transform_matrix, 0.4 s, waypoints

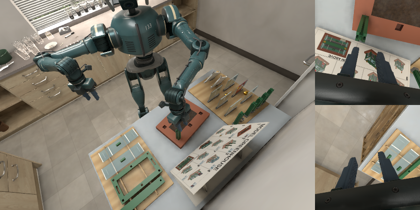R 369 -329 1093, 1 1 -100, 34 94 1, 40. L 617 78 979, 19 11 -98, -52 86 0, 34. Base. Camera 930 -43 1641, -59 4 -81, 25 96 -13
right matrix: -0.941 0.338 0.006 0.369 0.339 0.941 0.008 -0.329 -0.003 0.009 -1.000 1.093; gripper: 0.040
left matrix: -0.836 -0.516 0.185 0.617 -0.504 0.857 0.113 0.078 -0.217 0.001 -0.976 0.979; gripper: 0.034
base: 0.000 0.000 0.000

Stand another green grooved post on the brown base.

right matrix: -0.941 0.338 0.006 0.369 0.339 0.941 0.007 -0.328 -0.004 0.009 -1.000 1.093
left matrix: -0.870 -0.455 0.192 0.610 -0.444 0.891 0.100 0.230 -0.217 0.002 -0.976 0.991
